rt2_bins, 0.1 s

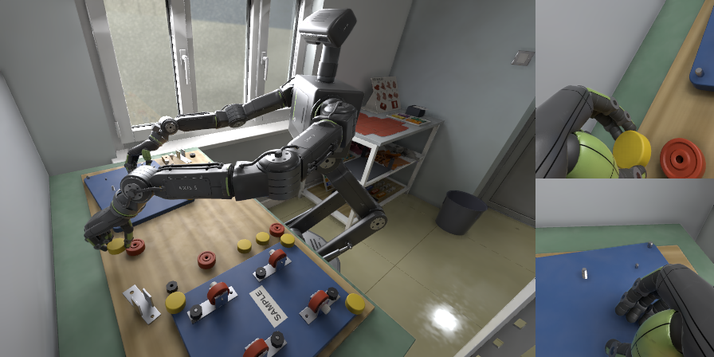R 708 8 49, 3 49 -87, 100 -1 2, 27, tips 15 26 125, 21 67 125, 4 68 125, -12 68 121, -28 70 109. L 648 397 70, 0 1 -100, -100 7 0, 34, tips 16 -21 124, 24 -70 125, 6 -70 125, -10 -42 56, -22 -42 51. Base. Camera 364 882 565, -16 -84 -52, -99 14 8

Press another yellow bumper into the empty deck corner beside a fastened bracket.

0 128 128 128 128 128 128 185 128 128 128 128 128 128 128 128 128 128 128 128 128 128 128 135 113 128 128 128 125 204 128 128 128 128 128 128 128 128 128 128 128 128 128 128 128 128 128 128
